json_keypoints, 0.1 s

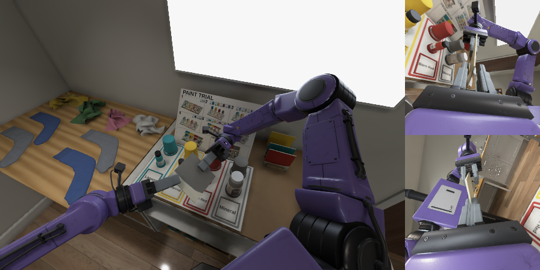R 391 -180 231, -42 91 0, 45 21 -87, 2. L 377 -77 248, 4 -98 -22, -46 -21 86, 26. Base. Camera 123 -39 684, 63 -33 -70, -47 -88 0
{"right": {"points": [441.1, -288.9, 230.7, 385.7, -182.3, 240.3, 395.7, -177.7, 221.3]}, "left": {"points": [372.1, 40.1, 274.6, 366.7, -81.8, 268.1, 387.7, -72.1, 228.8]}, "base": [0.0, 0.0, 0.000]}

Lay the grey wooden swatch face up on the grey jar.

{"right": {"points": [440.8, -288.7, 231.0, 385.8, -181.9, 239.8, 395.0, -177.6, 222.3]}, "left": {"points": [373.2, 35.3, 274.1, 368.2, -86.6, 267.6, 389.2, -76.8, 228.3]}}
